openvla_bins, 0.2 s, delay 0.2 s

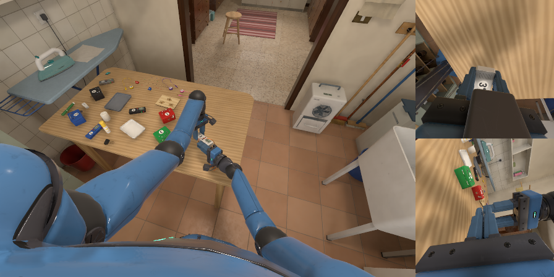R -38 33 882, -70 -52 50, 2 -71 -70, 6. L -48 -17 926, -1 73 68, 71 -48 51, 37. Base. Camera 863, 0 -58 -81

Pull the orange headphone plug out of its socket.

127 129 128 128 128 128 0 129 127 129 129 126 126 74 128 128 128
